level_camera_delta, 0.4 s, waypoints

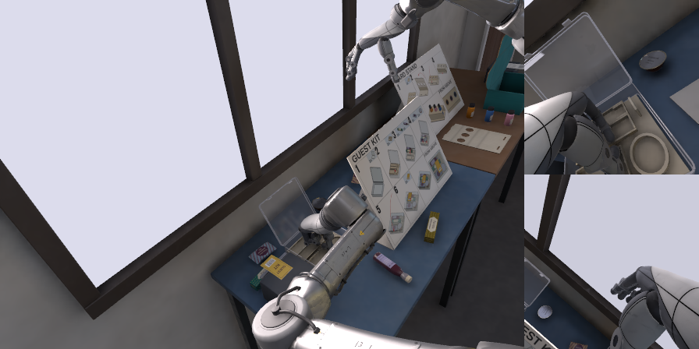R 241 360 874, 0 100 0, -79 0 61, 104, tips 9 -10 133, 25 112 135, 7 113 135, -11 113 131. L 55 765 661, 7 100 -6, 76 -9 -64, 0, tips 18 -39 123, 19 -62 123, 7 -48 67, -11 -47 60. Base. Camera 780, -9 59 80, 99 15 0

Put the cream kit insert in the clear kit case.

R500500500500500500500 L502502498500500500501t500501500i500499500m500500500r500500500
